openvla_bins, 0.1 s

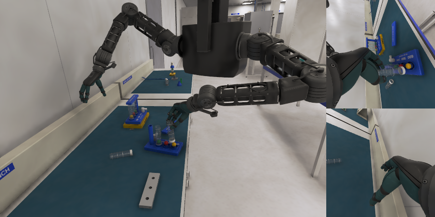R -365 -60 1028, 5 92 38, -63 33 -71, 96, tips 15 -12 123, 21 106 124, 4 106 125, -13 107 122. L 35 73 871, -62 77 15, 25 37 -89, 23, tips 16 -26 124, 24 -63 126, 7 -65 125, -10 -43 56. Base. Camera 555, -5 -92 -38

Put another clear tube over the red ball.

128 128 128 128 128 128 255 128 128 128 128 128 128 128 128 128 128 128 128 123 126 134 128 131 132 22 128 128 128 128 128 128 128 128 128 128 128 128 128 128 128
